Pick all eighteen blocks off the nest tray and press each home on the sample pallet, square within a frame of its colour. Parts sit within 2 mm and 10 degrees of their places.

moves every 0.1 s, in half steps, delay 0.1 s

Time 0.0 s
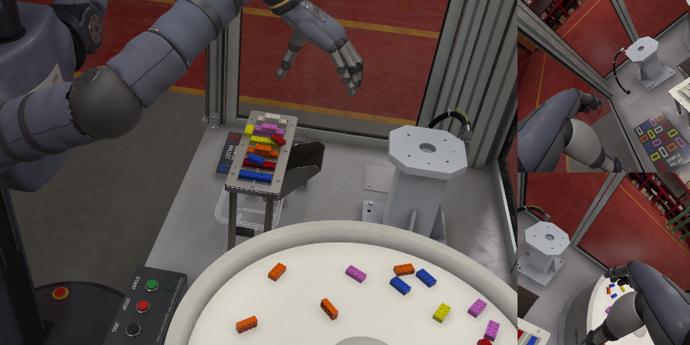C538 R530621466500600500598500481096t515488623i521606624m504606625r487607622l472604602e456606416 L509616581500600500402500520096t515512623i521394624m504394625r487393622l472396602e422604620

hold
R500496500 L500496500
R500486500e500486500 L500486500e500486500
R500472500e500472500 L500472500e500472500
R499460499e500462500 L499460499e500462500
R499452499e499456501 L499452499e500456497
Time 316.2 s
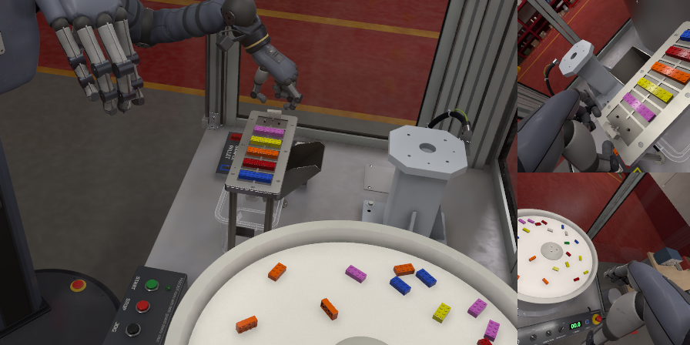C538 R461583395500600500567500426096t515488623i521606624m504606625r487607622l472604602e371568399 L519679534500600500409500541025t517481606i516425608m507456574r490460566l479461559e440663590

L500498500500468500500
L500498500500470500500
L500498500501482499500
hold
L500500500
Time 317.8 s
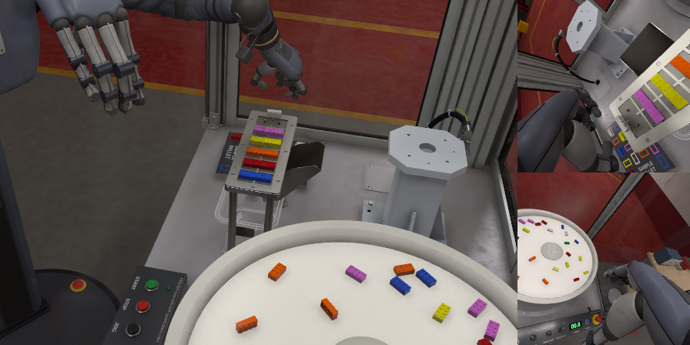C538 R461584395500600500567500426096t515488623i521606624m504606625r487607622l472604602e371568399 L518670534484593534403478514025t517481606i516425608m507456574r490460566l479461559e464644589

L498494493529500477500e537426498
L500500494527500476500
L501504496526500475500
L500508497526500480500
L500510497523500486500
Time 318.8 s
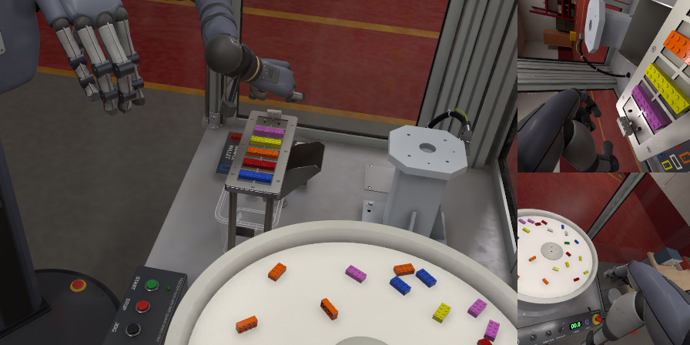C538 R461584395500600500567500426096t515488623i521606624m504606625r487607622l472604602e371568399 L519675534506577564400500509025t517481606i516425608m507456574r490460566l479461559e476630584

hold
L497518497501502499500
L497536497
L499540499501502499500
L500534500
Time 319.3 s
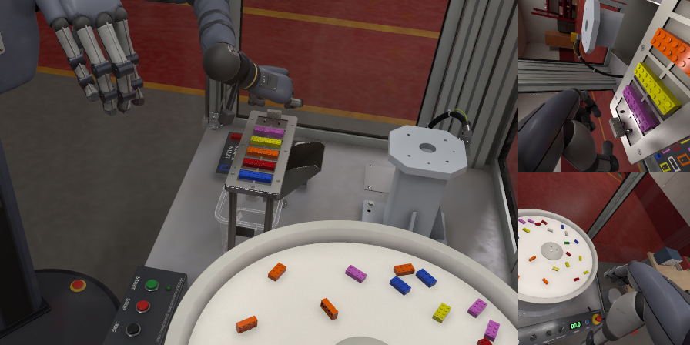C538 R461584395500600500567500426096t515488623i521606624m504606625r487607622l472604602e371568399 L519679533507576564401501510025t517481606i516425608m507456574r490460566l479461559e475633583

L499524499
L499518499
hold
hold
L500500500
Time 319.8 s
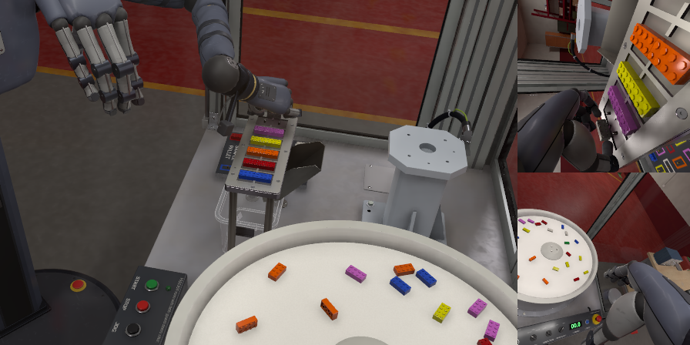C538 R461584395500600500567500426096t515488623i521606624m504606625r487607622l472604602e371568399 L519684533508576565401501510025t517481606i516425608m507456574r490460566l479461559e474636583

hold
Lt500497500i500504500
Lt500496500i501505500
Li501505500
Li501505500
Lt500499500i500505500
Lt500497500i500505500
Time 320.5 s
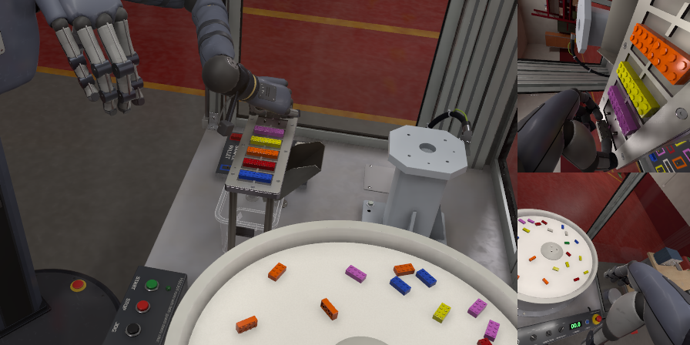C538 R461584395500600500567500426096t515488623i521606624m504606625r487607622l472604602e371568399 L519684533508576564401501510018t517477606i517432608m507456574r490460566l479461559e474636583

Lt501497500i501505500
Lt500500499i500502499
Lt501497498i501505497m500500498r500500498l500500499
Lt500493497i501507496m500500497r500500497l500500497
Lt500491497i501509496m500500497r500500497
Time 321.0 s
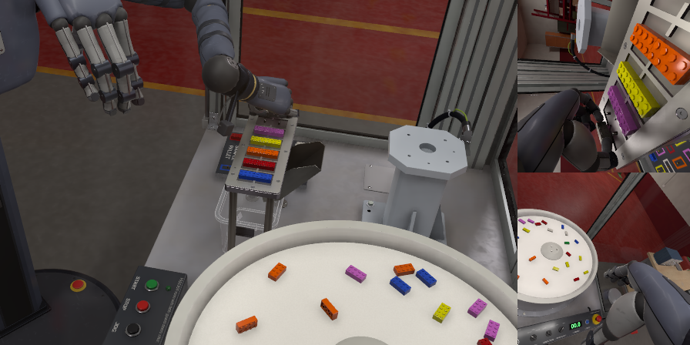C538 R461584395500600500567500426096t515488623i521606624m504606625r487607622l472604602e371568399 L519684533508576564401501510016t517476606i517434608m507456573r490460565l479461559e474636583

Lt500492497i502509496m500500497r500500497l501500497
Lt500493497m500500497r500500497
Lm500500497r500500497l501499498
Lm500500497r500500497l500500498
hold
Lm500500497r500499497l500500498
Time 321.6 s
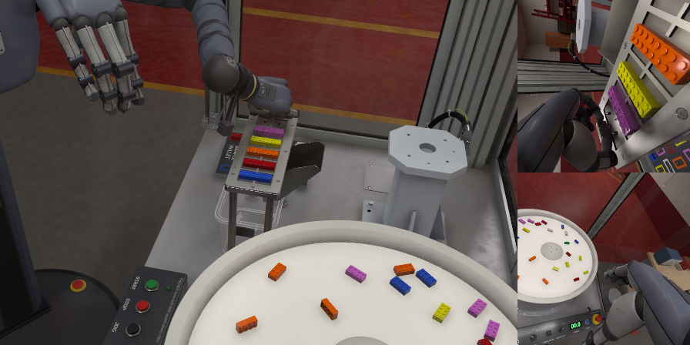C538 R461583395500600500567500426096t515488623i521606624m504606625r487607622l472604602e371568399 L519684533508576565401501510015t517475607i518433608m507456567r490460559l479460554e474636583

hold
Lm500500497
L500494500m500499498r499499499l500499499
L500486500
L500474500
L500468500m500500499r500499499l500499499
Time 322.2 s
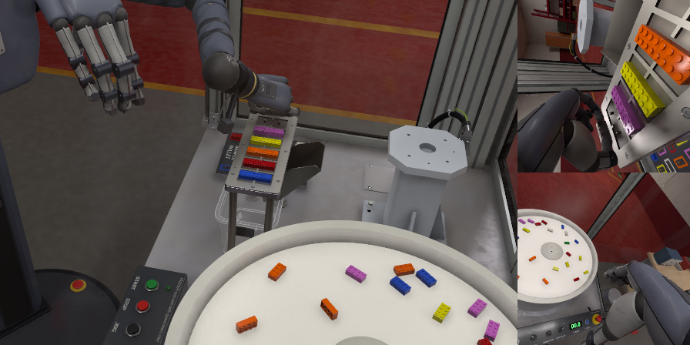C538 R461584395500600500567500426096t515488623i521606624m504606625r487607622l472604602e371568399 L519682533508576564401501510016t517475607i518433608m507455563r490458557l478459552e474635583

L500464500
L497464500
L500476500
L500492500
hold
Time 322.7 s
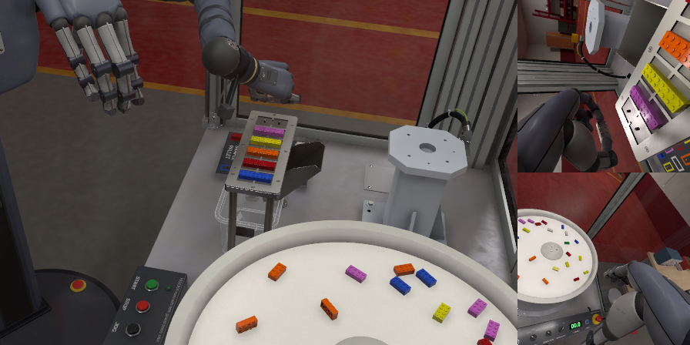C538 R461583395500600500567500426096t515488623i521606624m504606625r487607622l472604602e371568399 L519675533508576564401501511016t517475607i518433608m507455562r490458556l478458551e476631584

hold
L501500496493498499500
L504500490484496499500
L506500487474492499500e498486509
L506502487469488499500e496482513
L508502491466486499500
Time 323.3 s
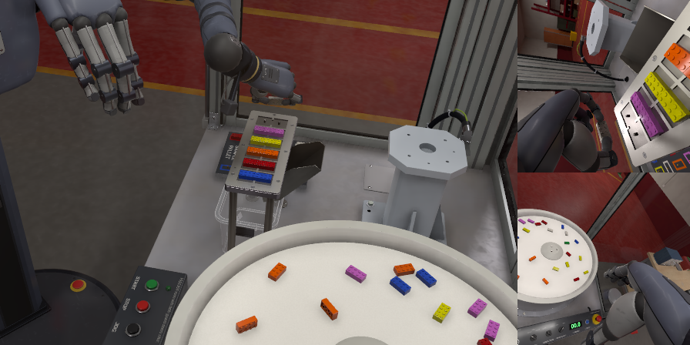C538 R461584395500600500567500426096t515488623i521606624m504606625r487607622l472604602e371568399 L520675531506582556400502507016t517475607i518433608m507455562r490458556l478458551e475630585

L505502497467486500500
L503502503467488500500
L500502508466488502500
L498504517466486502500
L498504523467484500500
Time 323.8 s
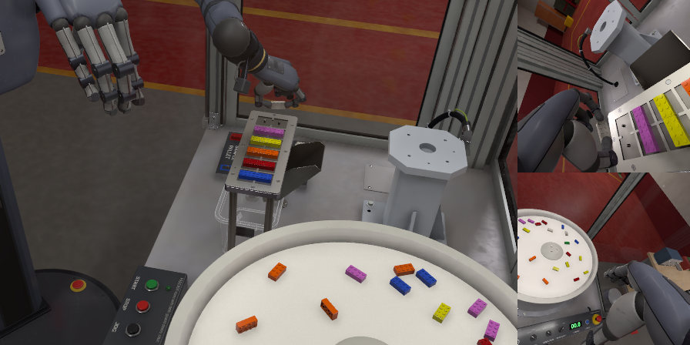C538 R461584395500600500567500426096t515488623i521606624m504606625r487607622l472604602e371568399 L521677529500596529400502494016t517475607i518433608m507455562r490458556l478458551e470629591

L496506529467486500500
L495508533467488500500
L491512537467488500500
L489514542467486500500e417550514
L485518546467488500500
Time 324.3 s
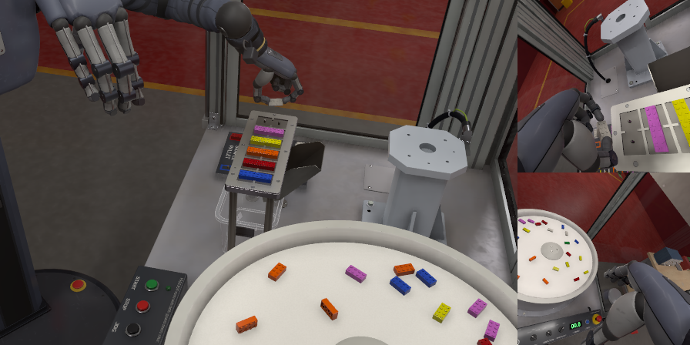C538 R461584395500600500567500426096t515488623i521606624m504606625r487607622l472604602e371568399 L519679536497600498402497482016t517475607i518433608m507455562r490458556l478458551e450648597

L483522549467488497500
L480526552467488497500
L480530555467490495500
L476536557467490495500
L473540557467490492500
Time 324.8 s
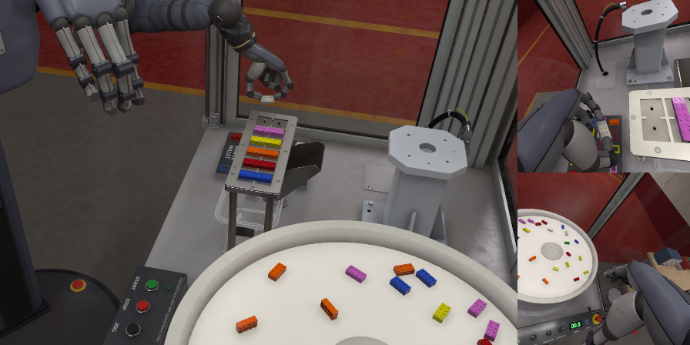C538 R461584395500600500567500426096t515488623i521606624m504606625r487607622l472604602e371568399 L515685548500595468404491473016t517475607i518433608m507455562r490458556l478458551e425660598

L472546558467490489500
L468554560467492489500
L465564557468492488500
L462572554469492483500
L460582547471492482500
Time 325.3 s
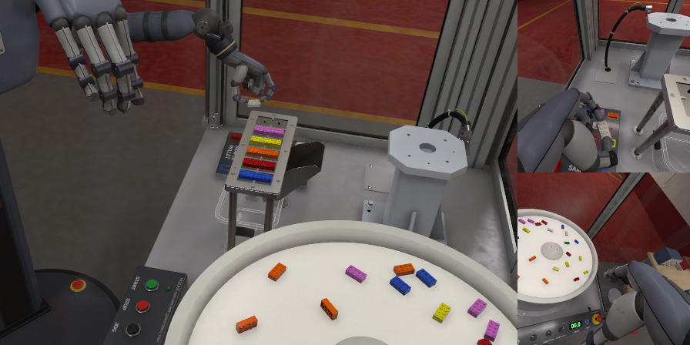C538 R461583395500600500567500426096t515488623i521606624m504606625r487607622l472604602e371568399 L508697563512580441406491469016t517475607i518433608m507455562r490458556l478458551e399666592

L460590542475492483500
L462594530479494484500
L467594522485496484500
L475586510492498488500
L482574502500498492500
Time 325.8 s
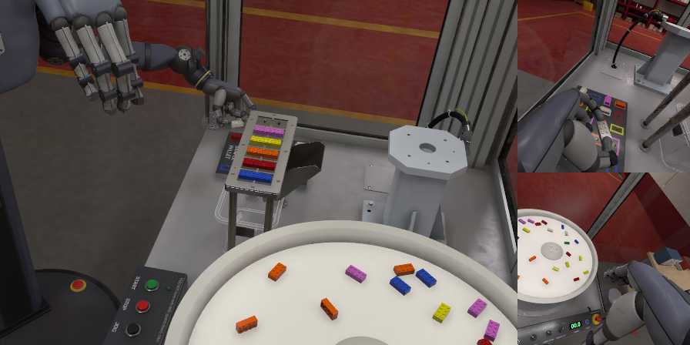C538 R461583395500600500567500426096t515488623i521606624m504606625r487607622l472604602e371568399 L499720573527562427407498464016t517475607i518433608m507455562r490458556l478458551e388673579

L492556500
L497542500
L500522500
hold
hold
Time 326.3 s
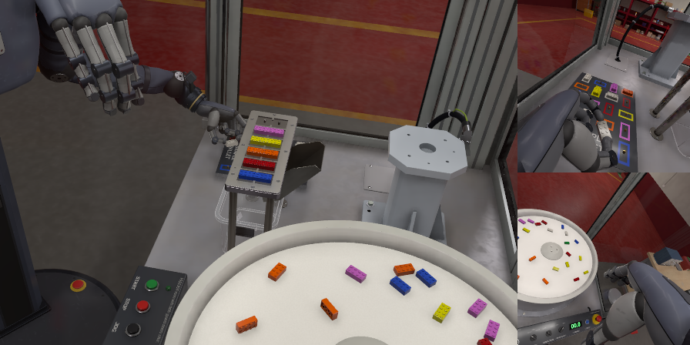C538 R461584395500600500567500426096t515488623i521606624m504606625r487607622l472604602e371568399 L496734573530561426407501463016t517475607i518433608m507455562r490458556l478458551e391679571

hold
hold
L500502500513502506500
L500506500525502514500
L500508500528502517500
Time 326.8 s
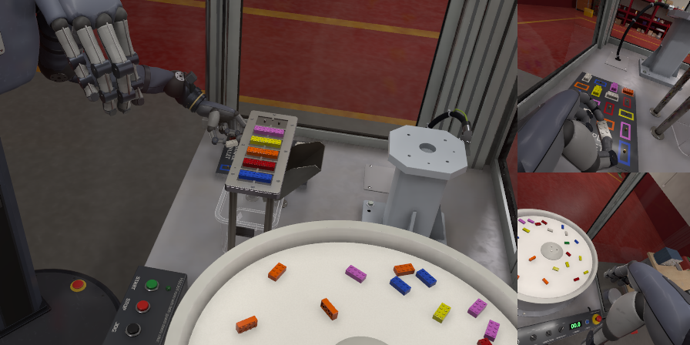C538 R461584395500600500567500426096t515488623i521606624m504606625r487607622l472604602e371568399 L496735573528564429407501464016t517475607i518433608m507455562r490458556l478458551e391678572

L500508500529502515500
L501508499529502515500
L503508497529502515500
L503508497529502515500
L501510499529500515500
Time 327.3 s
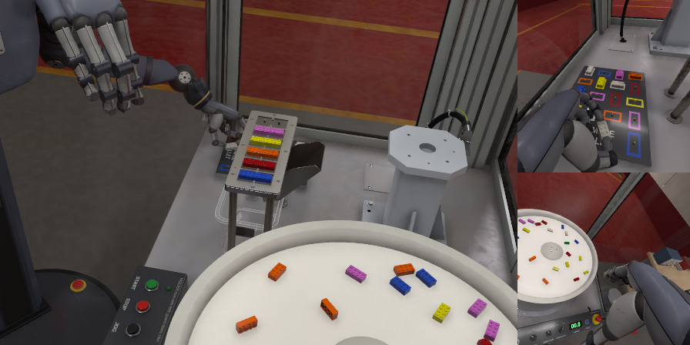C538 R461583395500600500567500426096t515488623i521606624m504606625r487607622l472604602e371568399 L496738573516584448406496465016t517475607i518433608m507455562r490458556l478458551e390673579

L501518501518500510500
L499526501507500504500
L499524501
L500518500
L500510500
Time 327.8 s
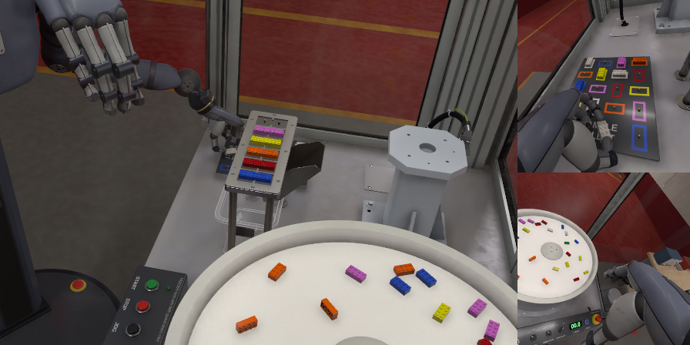C538 R461584395500600500567500426096t515488623i521606624m504606625r487607622l472604602e371568399 L496743574510591460407494465016t517475607i518433608m507455562r490458556l478458551e392675577

L499508499
hold
L500504500
L500504500
hold
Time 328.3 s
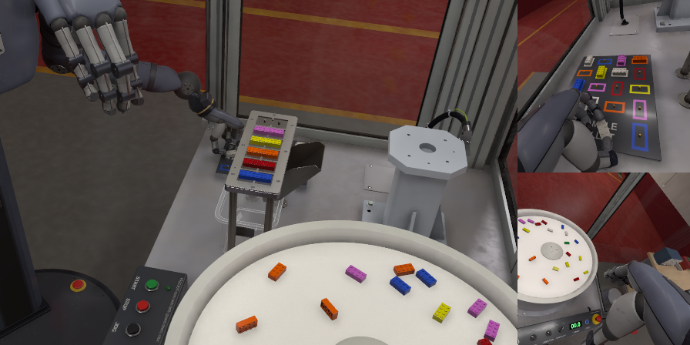C538 R460583395500600500567500426096t515488623i521606624m504606625r487607622l472604602e371568399 L496744574510591460407495465016t518475607i518433608m507455562r490458556l478458551e393676577

Lt499494498i500507498r500499500
Lt500498499i500502499r500499500
L500500500t500501500i500499500r500501500
Lt500502500i500498500r500501500
L500498500t500504500i500496500
L500494500t499506500i499493500m500501503r500501502l500501502
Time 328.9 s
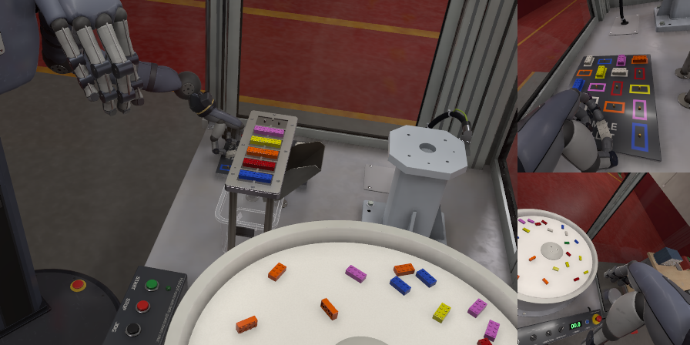C538 R461584395500600500567500426096t515488623i521606624m504606625r487607622l472604602e371568399 L496744574510591460407495465017t517476607i518433607m507455562r490458556l478458551e393676577

L500492500t499504499i499494500m500501506r500501503l500501503
L499488499r500501507l501502506
L499486499m500500506r500501506l500501504
L499486499511500502500m500500506
L500490497522502506500r500500502l500500502
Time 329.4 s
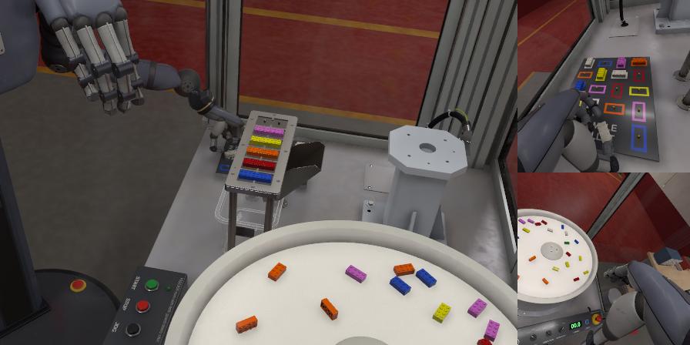C538 R461583395500600500567500426096t515488623i521606624m504606625r487607622l472604602e371568399 L496742574510591460407494465026t516481606i517425608m507456569r490460562l478460556e392675577

L501492496526502507500r500500502
L500492497529500507500r500500502
L500492497529500507500l501500501
L500492497529500507500
L501494496529500507500l500500501
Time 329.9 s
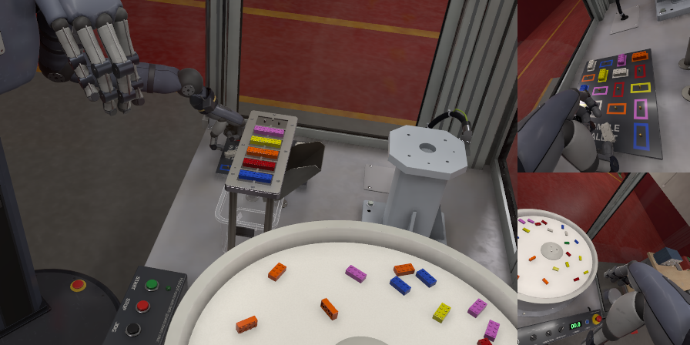C538 R461584395500600500567500426096t515488623i521606624m504606625r487607622l472604602e371568399 L496740574504598482407497464026t516482606i517425608m507456574r490460566l478460558e392679571

L500494494526500507500m499500501e508510485
L500496497517502505500
hold
L499500501500500500500
hold
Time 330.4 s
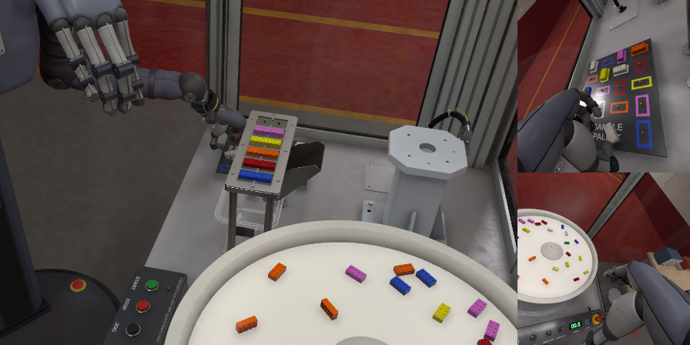C538 R461584395500600500567500426096t515488623i521606624m504606625r487607622l472604602e371568399 L496738574500600500406500465026t516482606i517425608m506456574r490460566l478460559e393681567

L499502499
L500512500500496500500e503500497
L500520500500492500500e504502496
L500522500e504500501
L500522500e503498508
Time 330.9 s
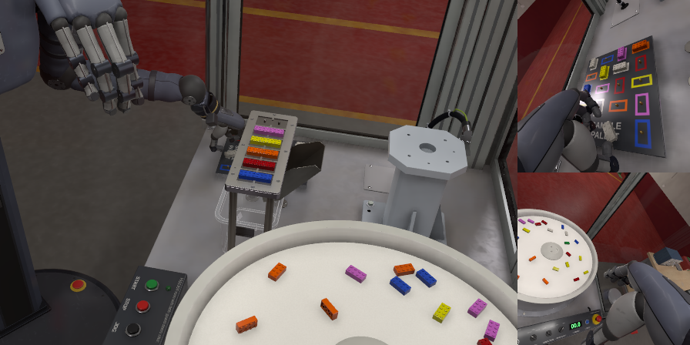C538 R461583395500600500567500426096t515488623i521606624m504606625r487607622l472604602e371568399 L495741574500600500408500462026t516482606i517425608m506456574r490460566l478460559e393681567

L500518500500498500500e505496512
L500516500e505496512
hold
hold
L499500501
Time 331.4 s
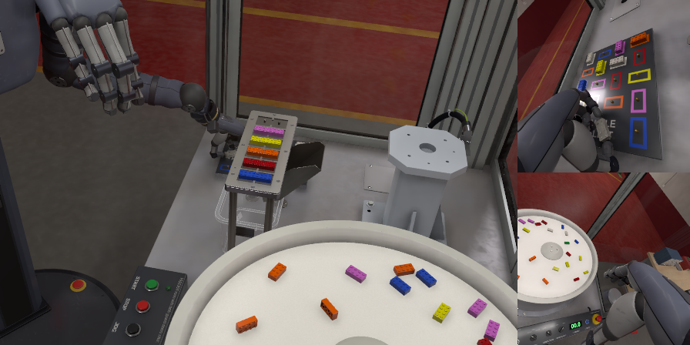C538 R461584395500600500567500426096t515488623i521606624m504606625r487607622l472604602e371568399 L496745574500600500408500460026t516482606i517425608m506456574r490460566l478460559e394681569

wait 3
Lt500495500i500505500
hold
Li500505500
Li500505500
Li501505500
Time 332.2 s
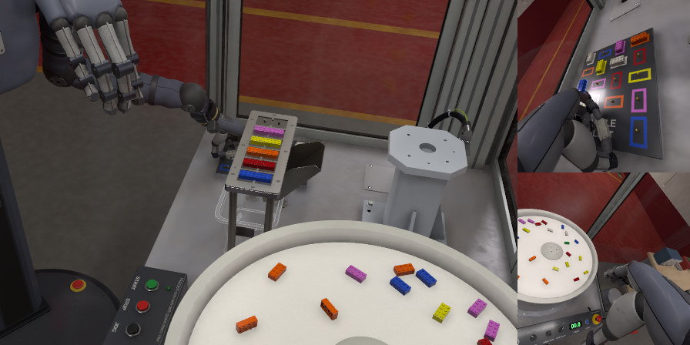C538 R461583395500600500567500426096t515488623i521606624m504606625r487607622l472604602e371568399 L495745574500600500408500460018t516477606i517431608m506456574r490460566l478460559e394680569

Lt501497500i501505500
Lt500499499i500502499m500500499
Lt500495498i500504497m501500497r500500497l501500498
Lt501492497i501507496
Lm500500497r500500497l501500497
Lt501492498i502510497m500500497r500500497
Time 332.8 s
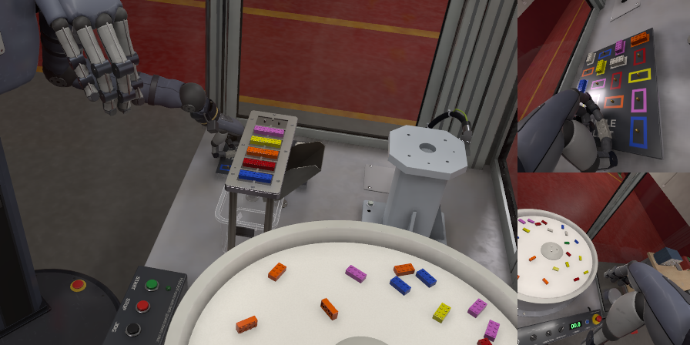C538 R461583395500600500567500426096t515488623i521606624m504606625r487607622l472604602e371568399 L495745574500600500408500460016t517475606i517433607m506456572r490460564l479460558e394680569

Lm500500497r500500497l500500498
Lm500500497r500500497l500500498
hold
Lt500492497m500500497r500499497l500499498
hold
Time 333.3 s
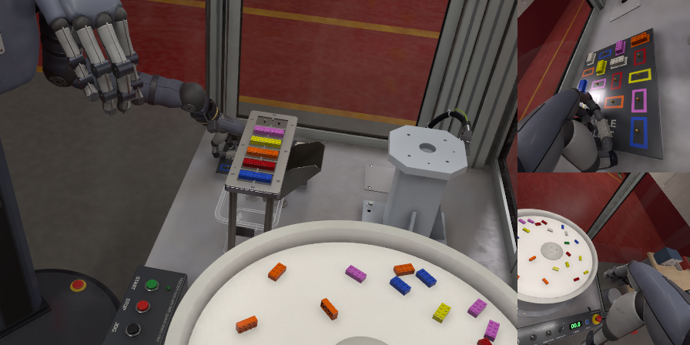C538 R461583395500600500567500426096t515488623i521606624m504606625r487607622l472604602e371568399 L496745574500600500408500460015t517475607i518433608m506456567r490460559l479460554e394680569

Lm500500497l500499498
Lr499499498l500499498
L500498500
L500492500m500499499r499499499e501492514
L500482500e500486527
L501470501m500499499r500498500e501480538
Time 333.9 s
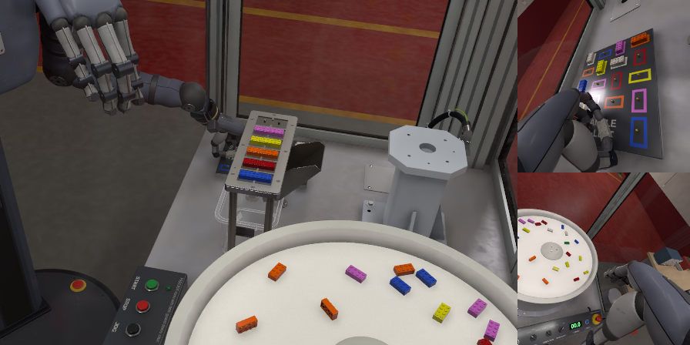C538 R461584395500600500567500426096t515488623i521606624m504606625r487607622l472604602e371568399 L495745574500600500408500460015t517475607i518433608m506456564r490458556l478458551e394680570

L501464499e502476545
L500462500e504472547
L500470500e505476537
hold
hold
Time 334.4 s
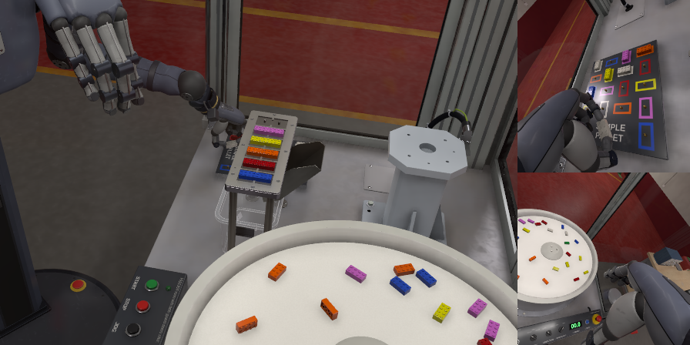C538 R461583395500600500567500426096t515488623i521606624m504606625r487607622l472604602e371568399 L495736574500600500408500460016t517475607i518433608m506455563r490457556l478458551e395674581

hold
L506494503499508504500
L510490504499514507500
L516484509496520513500
L522480512495524517500
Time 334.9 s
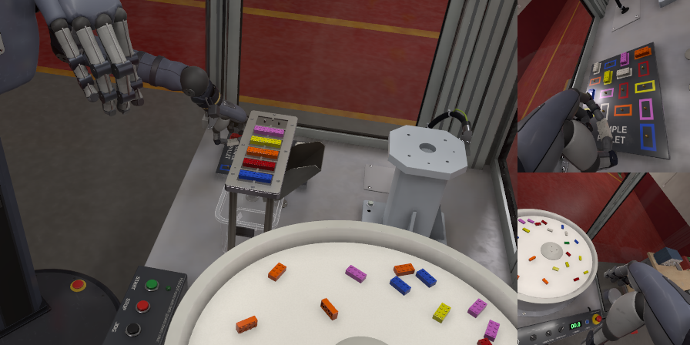C538 R461584395500600500567500426096t515488623i521606624m504606625r487607622l472604602e371568399 L497735574497600500406497465016t517475607i518433608m506455563r490457556l478458551e397672585

L529476515494528516500
L528478517494530513500
L526480518495530503500
L526486518494530495500
L525494517495528485500
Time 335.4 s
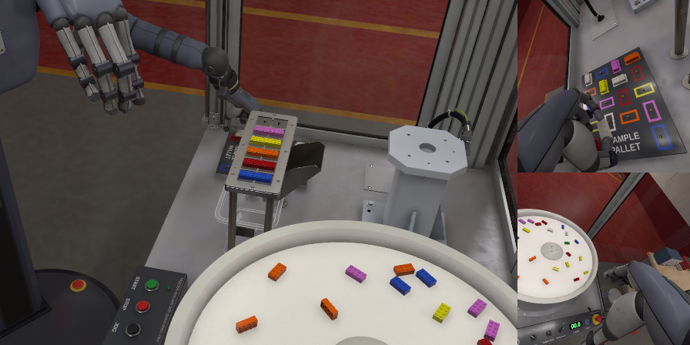C538 R461584395500600500567500426096t515488623i521606624m504606625r487607622l472604602e371568399 L503730578486599497402485490016t517475607i518433608m506455563r490457556l478458551e410660599

L523500513496526480500
L516510509496522483500
L513516506498518487500
L506526503500512492500
L501530501
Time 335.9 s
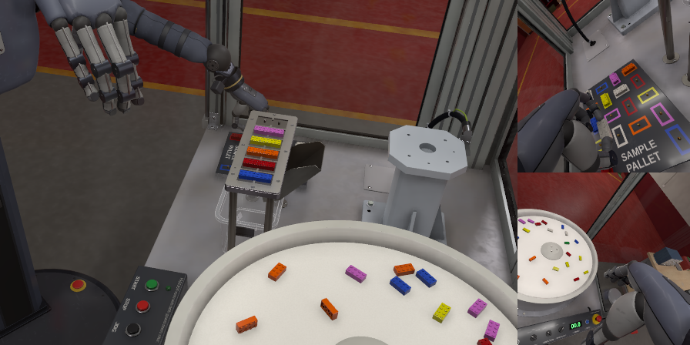C538 R461583395500600500567500426096t515488623i521606624m504606625r487607622l472604602e371568399 L509731581498600496401498513016t517475607i518433608m506455563r490457556l478458551e413654603

L500522500500500500500
L500508500
hold
hold
L499516499493500502500
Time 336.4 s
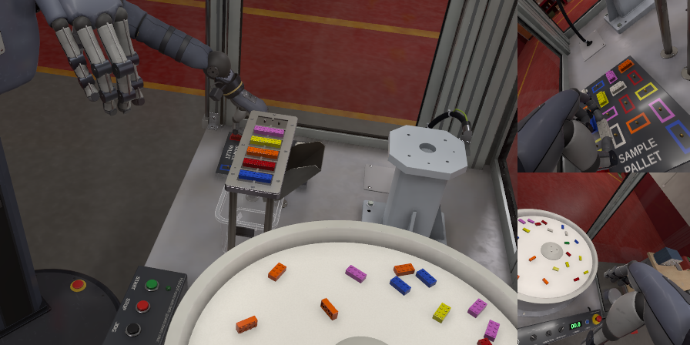C538 R461584395500600500567500426096t515488623i521606624m504606625r487607622l472604602e371568399 L509735582499600496401500515016t517475607i518433608m506455563r490457556l478458551e414655602

L499534501489500503500
L500538503492500503500
L501530501
L500520500
L497514500
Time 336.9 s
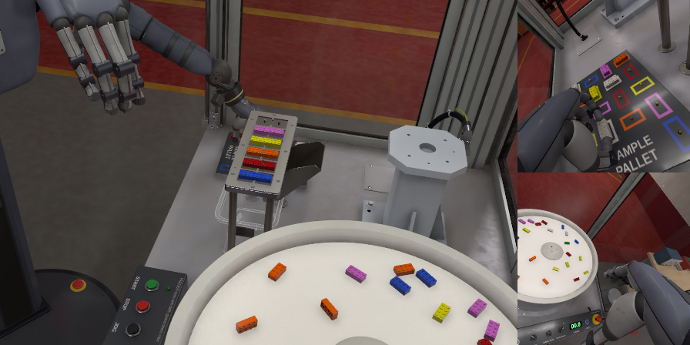C538 R461584395500600500567500426096t515488623i521606624m504606625r487607622l472604602e371568399 L509743582497600491401498515016t517475607i518433608m506455563r490457556l478458551e418656602

L497510500
L500510500
L497510500500500500500
L497510500
L497510500
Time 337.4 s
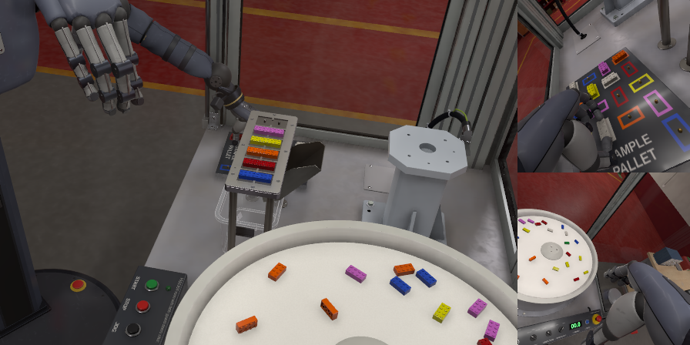C538 R461583395500600500567500426096t515488623i521606624m504606625r487607622l472604602e371568399 L509745581498600490401499515016t517475607i518433608m506455563r490457556l478458551e419657601

L499510501
L499508501
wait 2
Lt500496499i501505498
L499502501t499500500i500501500
L499500501t500502500i500499500
L500498500t500503500i500497500
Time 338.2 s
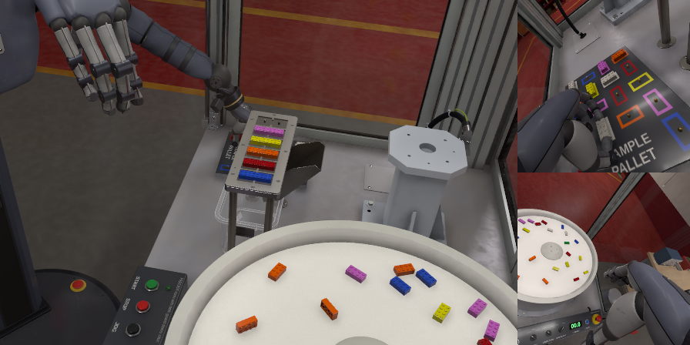C538 R460584395500600500567500426096t515488623i521606624m504606625r487607622l472604602e371568399 L509745582497600490401499515016t517475607i518432608m506455563r490457556l478458551e419657601

Lt500505501i500496500
L500496500t499504500i499496500
L499488501t499501500m500501504r500502503l500500502
L499482501m500501506r500501503l500501503
L499482501500500497500m500500506r500502506l501503504
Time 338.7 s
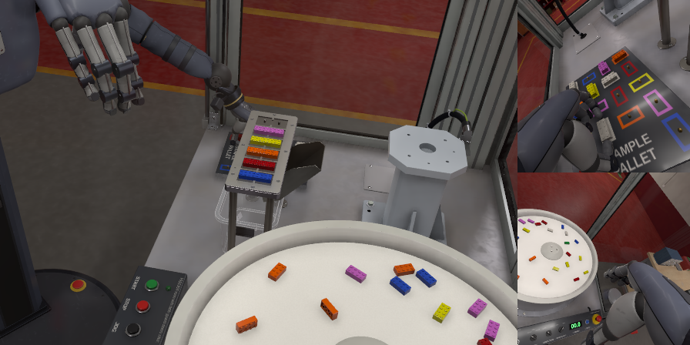C538 R461583395500600500567500426096t515488623i521606624m504606625r487607622l472604602e371568399 L509744582497600490401499515024t517480607i517427608m506455564r490457557l478458552e418657601

L499486501m500500506r500501504l501502505
L499492501i499500499m500500505r500500504l500500503
Lm500501504r500500502l500500503
Lr500500502
Lm500500501r500500502
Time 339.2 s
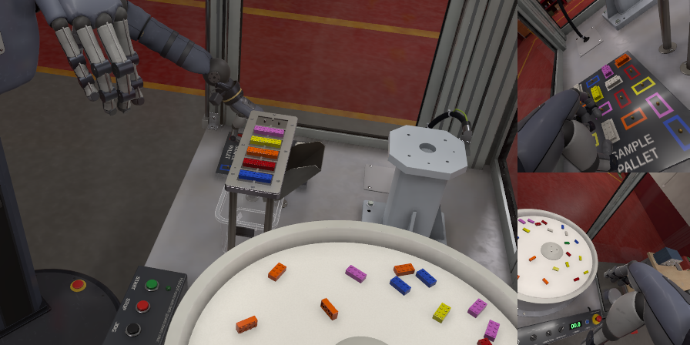C538 R461583395500600500567500426096t515488623i521606624m504606625r487607622l472604602e371568399 L509741582499600490401500515022t516479607i517427608m506457573r490459564l478461558e417655602

Lt501495499i501504500r500501502l501500501
L500500500i501505500
Lt501496500i501505500
L501502501t500498500i500505500
Li500505500
Lt500498500i500505500
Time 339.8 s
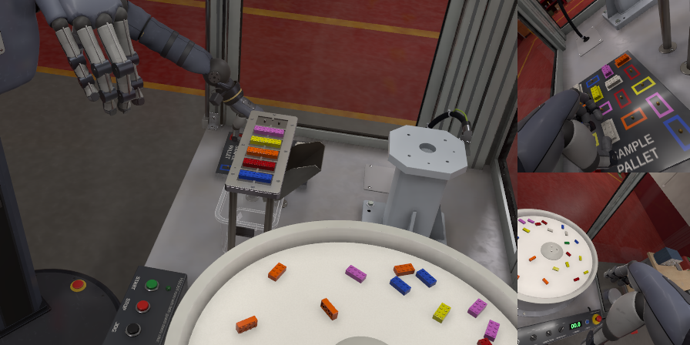C538 R461583395500600500567500426096t515488623i521606624m504606625r487607622l472604602e371568399 L509742582498600490401500515014t517474606i517433607m506456574r490460566l479461559e417655602

Lt500497500i500505500
L499500499t501496500i501505500
Lt501496500i501505500
Lt500496500i500505500
Lt500497500i500503500
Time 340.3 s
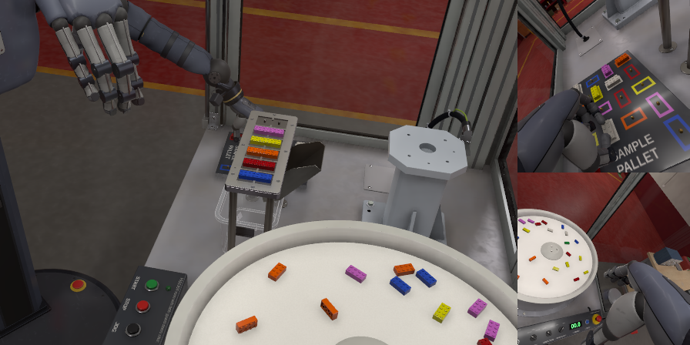C538 R461583395500600500567500426096t515488623i521606624m504606625r487607622l472604602e371568399 L509742582499600490401500515006t518470606i518441608m506456574r490460566l479461559e417656602

L500502500t500497500
L500506500t500497500
L500508500t500496500
L500508500t500500499
L500508500t500496497i501506497m500500499r500500499l500500499
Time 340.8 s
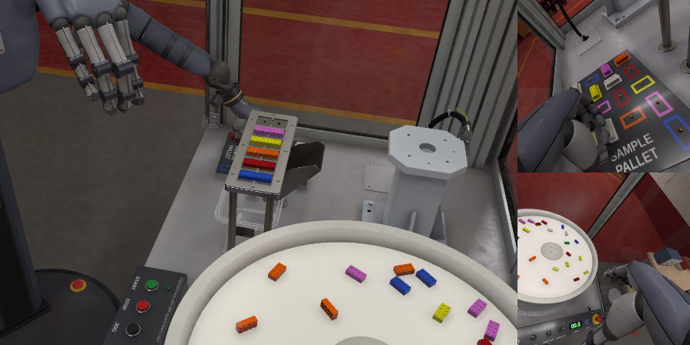C538 R461583395500600500567500426096t515488623i521606624m504606625r487607622l472604602e371568399 L509743582498600490401500515000t518465607i518443608m506456574r490460566l479461559e417656602

L500510500t500498500i500501500m500500501r500499500l500500501
L500510500t501496498i501504498m500500499r500500499l500500499
L500510500500500500500t501491496i501507496m500500497r500500497l500500498
L500512500t501491495i502509495l501500497
L497512500t501493497i501506497m500500497r500500497
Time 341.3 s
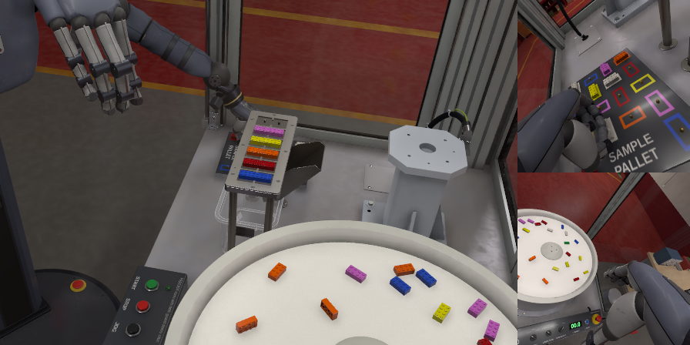C538 R460583395500600500567500426096t515488623i521606624m504606625r487607622l472604602e371568399 L509744582499600490401501515000t518460603i520448605m506457572r490460565l479461558e418657601

Lt501494498i501505499m500500497r500500497l501499497
Lt500495499i500503499m500500497
Lt500496500i500502500m500500497r500500497l500500498
Lt500498500i500501500m500500497r500499497l500500498
Li500500501r500500498
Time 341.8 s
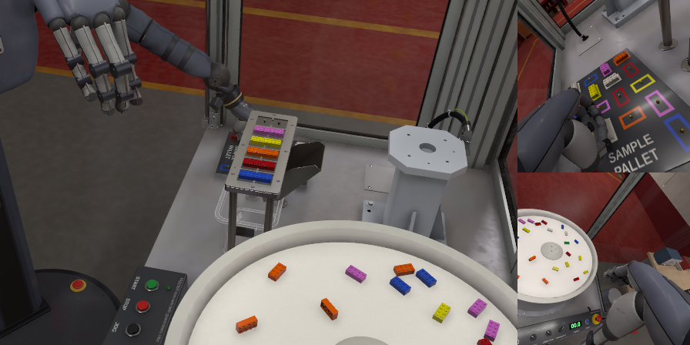C538 R460583395500600500567500426096t515488623i521606624m504606625r487607622l472604602e371568399 L509744582499600490401501515000t518460603i520448605m507456567r490460560l479460554e418657601

L497504500t500502501i499497501m500500501r500500501l500500501
L497496500t500507503i499491503m500499504r500502503
L499480501t500511503i498488503m500500504r500500506l500501505
L500460500500502500500t499511503i498488502
L494440497501512499500t500506501i499494501m499500505l500500503
